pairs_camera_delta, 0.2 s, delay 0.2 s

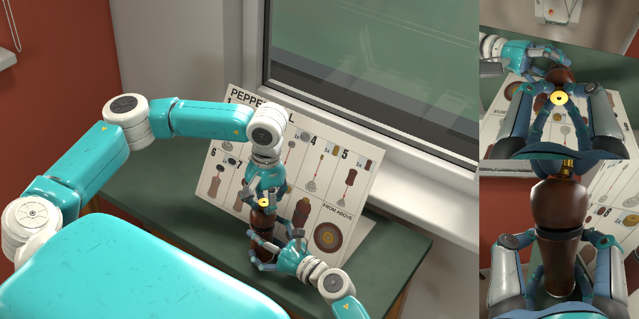R 52 174 1385, -69 -43 59, 54 23 81, 75, tips 0 -47 123, 44 0 123, 0 41 123, -42 0 123. L 53 94 1318, 0 75 67, -94 22 -25, 20, tips 0 18 121, 18 0 121, 0 -15 120, -16 0 121. Camera 1121, 0 -75 -66

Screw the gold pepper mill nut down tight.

R: position x=+0 y=+0 z=+0 rotation rx=+0.1 ry=+0.0 rz=-0.1 grip=-15 thumb thumb_x=+0 thumb_y=+9 thumb_z=-1 index index_x=-19 index_y=+2 index_z=-3 middle middle_x=+0 middle_y=-17 middle_z=-4 ring ring_x=+17 ring_y=+2 ring_z=-3 | L: position x=+0 y=+0 z=+0 rotation rx=-0.1 ry=+17.6 rz=+16.1 grip=-15 thumb thumb_x=+0 thumb_y=-10 thumb_z=-5 index index_x=-15 index_y=+1 index_z=-7 middle middle_x=+0 middle_y=+12 middle_z=-6 ring ring_x=+13 ring_y=+1 ring_z=-7
